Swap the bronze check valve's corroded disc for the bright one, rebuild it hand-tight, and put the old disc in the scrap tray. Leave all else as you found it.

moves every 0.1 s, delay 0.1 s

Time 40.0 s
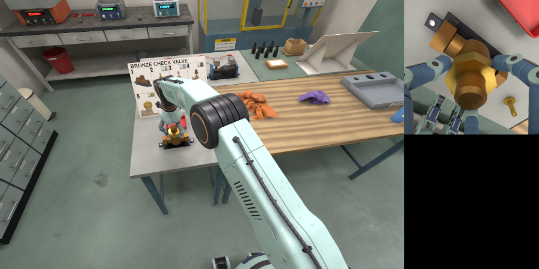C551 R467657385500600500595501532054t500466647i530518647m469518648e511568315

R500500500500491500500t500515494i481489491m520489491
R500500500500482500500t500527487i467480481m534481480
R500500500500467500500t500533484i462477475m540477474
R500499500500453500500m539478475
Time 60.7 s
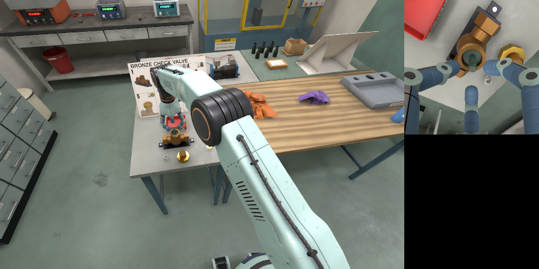C551 R467646385500600500524500403033t500476646i522512646m479512646e512563314

hold
R499509499t500504500i497498500m504498500
R500518499
R500518500t500504500i497498500m504498500
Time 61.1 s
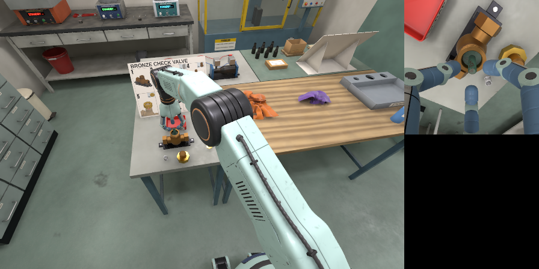C551 R467650385500600500524500403028t500479646i520511646m481511647e511564314

R500511501t500504500i497498500m504498500
R500505500t500504500i497498500m504498500
Rt500504500i497498500m504498500
Rt500504500i496498500m504497500
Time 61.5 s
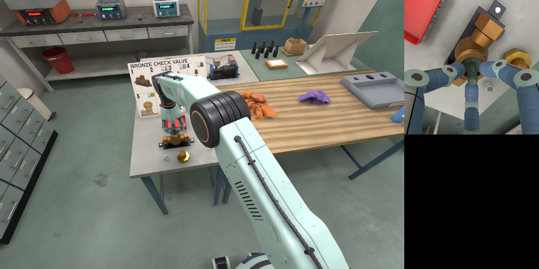C551 R467653385500600500524500403019t500483646i516509646m485509647e511566314

Rt500504500m504497500
Rt500504500i496498500m505497500
Rt500504501i496498501
Rt500503500
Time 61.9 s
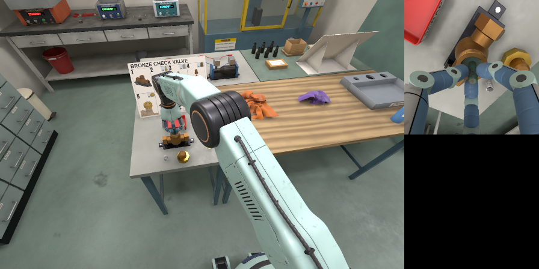C551 R467653385500600500524500403010t500488647i513507647m489506647e511566314

Rt500501500i499500500m502499499
Rt500507496i491495494m510494494
Rt500512493i484491489m517490489
R500499500t500514492i483490489m518490488
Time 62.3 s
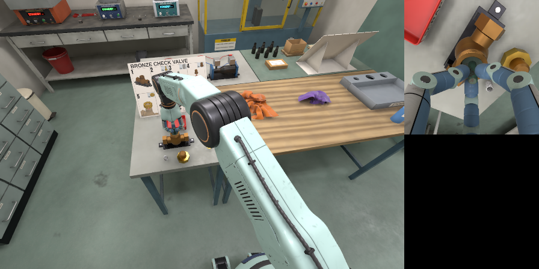C551 R467653385500600500524500403007t500489646i511506646m490505646e511566314

R500491500500501500500t500516491i480489487m521488486
R500484501t500516490i479488485m522488484
R500482507502501501500
R499485516504502502500
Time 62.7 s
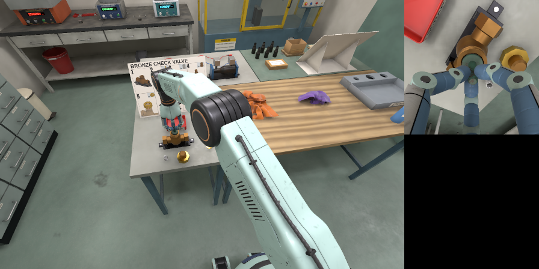C551 R467648386499600501523501403006t500490646i511506646m491505646e512564314

R498492529508502504500
R498500540511502506500
R498510545512502507500
R498519544512501507500
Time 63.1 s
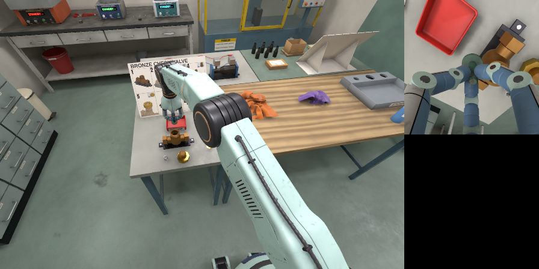C551 R466646399493599513519514403006t500490646i511506646m491505646e512568316

R499526534510501505500
R499529523507502503500
R499524512504502502500
R499518504
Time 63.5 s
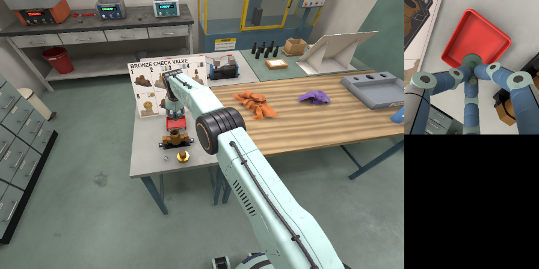C551 R465657412487596525516527405006t500490646i511506646m491505646e513583321

R500509501501501501500
hold
Rt500511494i485491490m516492490
hold
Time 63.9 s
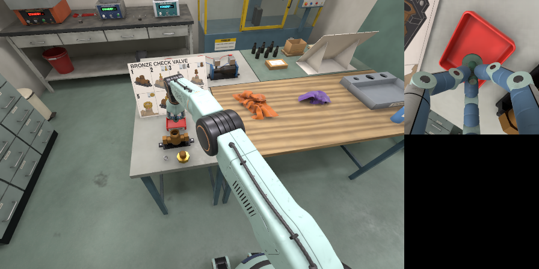C551 R465660413486596526515528405006t500490646i511506646m491505646e513585321

R499501500
R499507500
R498513500501500500500
R499517500
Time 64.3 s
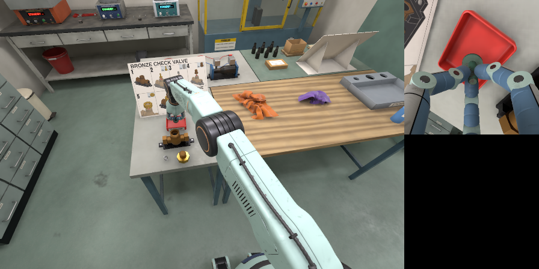C551 R464662413486596526515528405006t500490646i511506646m491505646e513586321

R500517500
R500514500501500501500
R500509500
R500504500
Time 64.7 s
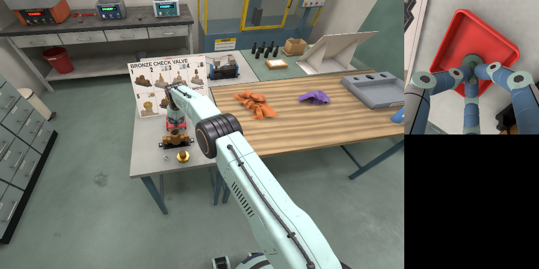C551 R464669413486595527514529406006t500490646i511506646m491505646e513589322

hold
R500500500
hold
Rt500508496i488493493m512493493
R500500500500501500500t500503499i496498498m504498498
R500500500500502500500t500499500i501501500m499501500
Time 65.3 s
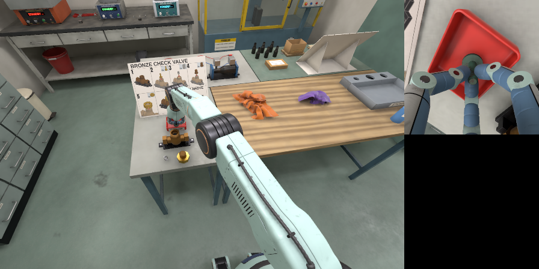C551 R464670413486595528514530406006t500490646i511506646m491505646e513589322

R500500500500502500500t500497500i503502500m497502500
R500499499499502501500t500495500i504502500m496502500
R500495499499502501500t500487500i510506500m488507500
R501489498t500490500i507504500m490506500
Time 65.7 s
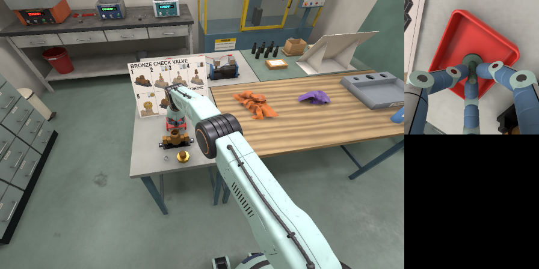C551 R464669413486595527511529405015t500485646i515508646m487507646e513588322

R503481497499502500500m493504500
R506474494498502500500
R518473486497502498500
R530477478495502497500
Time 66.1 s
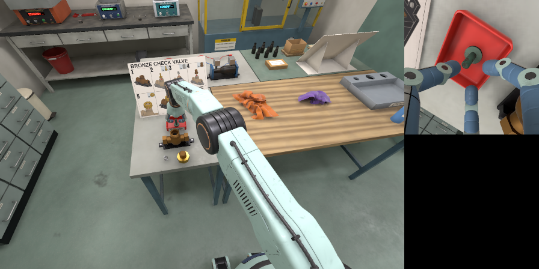C551 R466660411487596526508527404032t500476646i521512646m479512646e515575320

R538483472493502497500
R542490468492502496500
R544496467491502495500
R543500468491502496500
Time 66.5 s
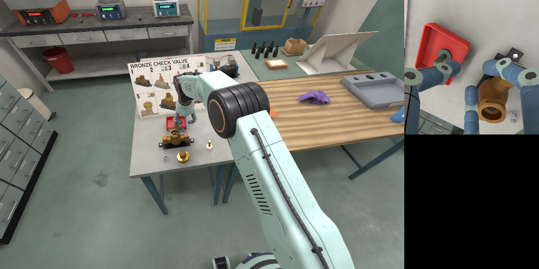C551 R481654400491598519507519402032t500476646i521512646m479512646e521559316

R544504467491502496500
R543508467491502496500
R538514472492502497500
R530518478493502498500
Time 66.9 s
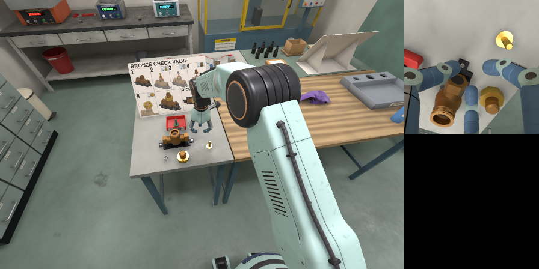C551 R500656386497600507504507400032t500476646i521512646m479512646e529548313

R518519487495502498500
R508516494
R502510498499501499500
R500503500500501500500
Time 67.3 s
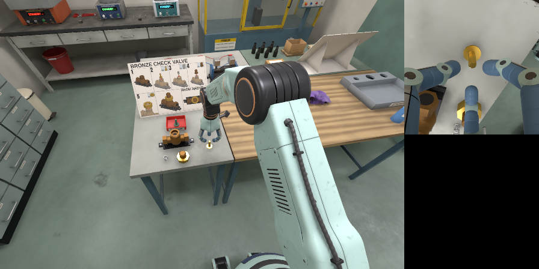C551 R510664379500600500502500400032t500476646i521512646m479512646e532549314

R500500500
hold
R500501500t500504500i497499500m504498500
R500509501
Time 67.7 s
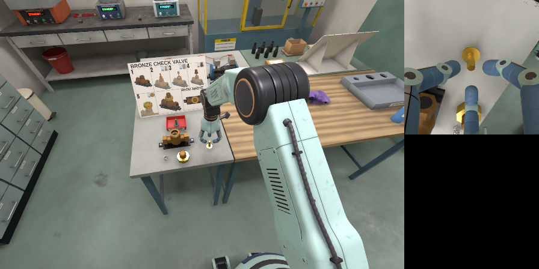C551 R510665379500600500501500400032t500476646i521512646m479512646e532549314

R500517502t500504500i497498500m504498500
R500517502t500504500i497498500m504498500
R500512501t500504500i497498500m504498500
R500506500t500504500i497498500m504498500
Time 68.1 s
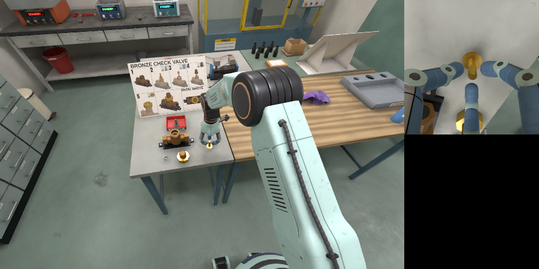C551 R510671380500600500501500400022t500482646i517510646m484509647e531553317

Rt500504500i497498500m504497500
Rt500504500i497498500m504497500
Rt500504500i496498500m504497500
Rt500504500m504498500
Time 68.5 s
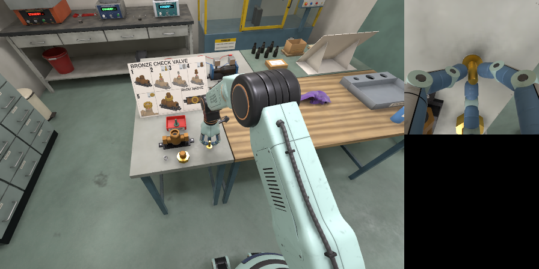C551 R510672380500600500501500400012t500487646i514508646m488507647e531554317

Ri496498500
Rt500503499i496498498m505497497
Rt500509495i487493492m514492491
Rt500515491i480489486m521488485
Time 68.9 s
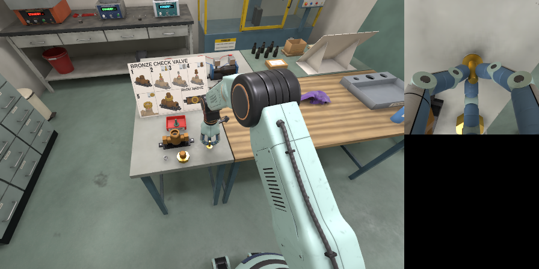C551 R510671380500600500501500400009t500489647i512507647m490506647e531553317

Rt500516490i479488486m522488485
R500498500
R500490500500498500500i480488486m521489485
R499480500500496500500
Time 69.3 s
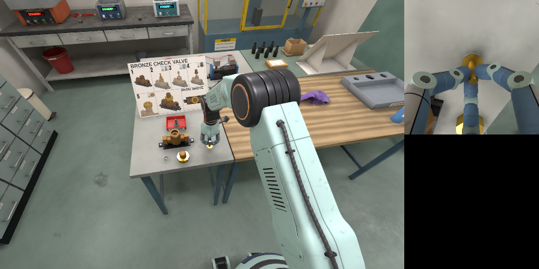C551 R510671380500600500501500400006t500490645i511506646m491504646e531553317

R496467500500496500500
R490457501500496500500
R477457503500496500500
R465465505499495500500
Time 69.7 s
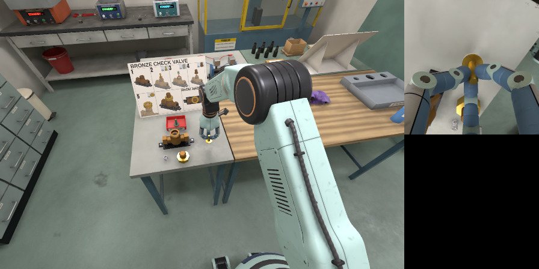C551 R507658380500600501507501400006t500490645i511506646m491504646e532546312

R456474506499495500500
R451482507500496500500
R449489507500496500500
R449495507500496500500m522490485
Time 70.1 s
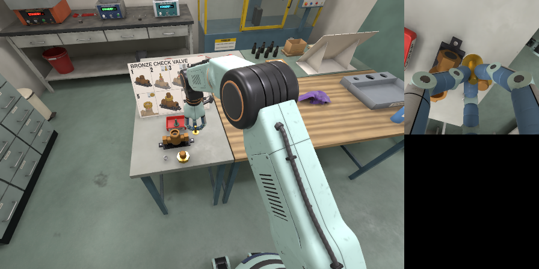C551 R490645382500600500514500401006t500490645i511506646m491504646e524548311

R454501506500496500500
R463505504500496500500
R477509503500495501500
R489511502501496501500
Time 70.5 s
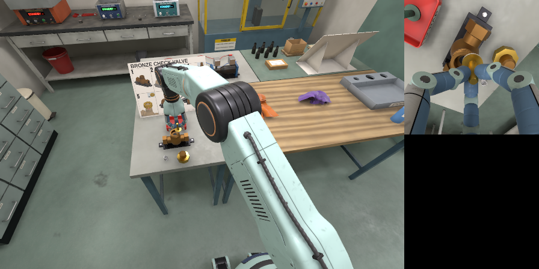C551 R468645384501600500521499402006t500490645i511506646m491504646e512562313

R497507501501498500500
R499502500500499500500
hold
hold
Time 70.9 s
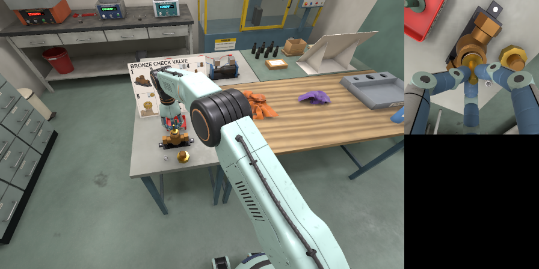C551 R467648385500600500524500403006t500490645i511506646m491504646e511564314

R500501500
R499502500
R499505499
R499507499
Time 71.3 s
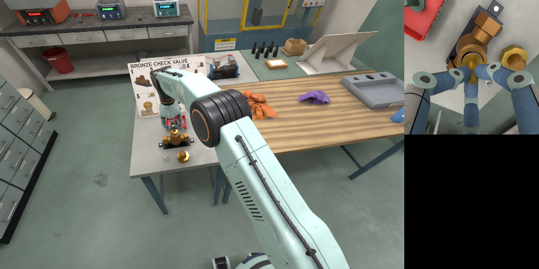C551 R466649384500600500524500403006t500490645i511506646m491504646e511564314

R500508500
R500508500
R500507500
R500505500
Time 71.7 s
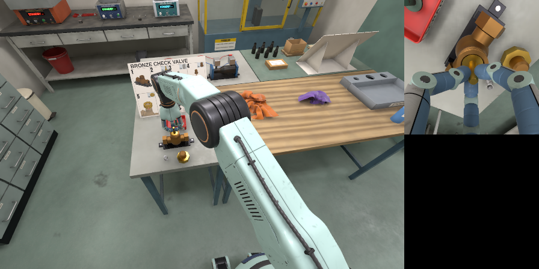C551 R466653384500600500524500403006t500490645i511506646m491504646e511566314

Ri479488485m522491485
hold
hold
R500500500500501500500t500508496i489494494m511495494
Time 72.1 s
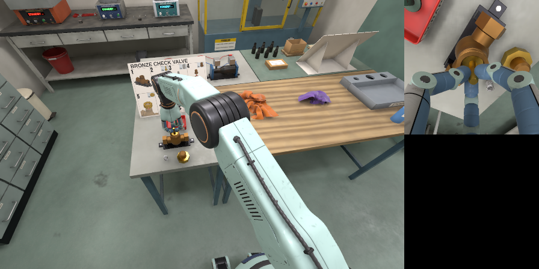C551 R466653384500600500524500403006t500490645i511506646m491505646e511566314

R500500500500502500500t500499500i499500500m500499500
R500500500500502500500t500498500i502501500m498501500
R500499500500502500500t500496500i503502500m497502500
R500496500500500500500t500489500i509505500m490506500
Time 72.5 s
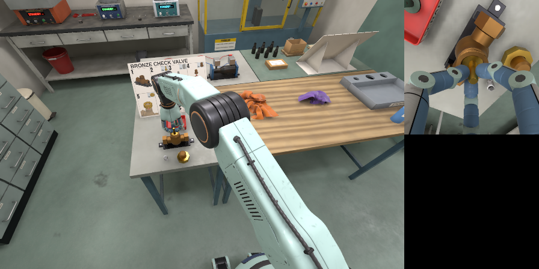C551 R466653384500600500522500402010t500488646i513507646m489505646e511566314

R500491500500497500500t500480500i517510500m483511500
R500483499500496500500t500484500i512507500m486509500
R498479496500496500500t500491500i507504500
R494483485500496500500
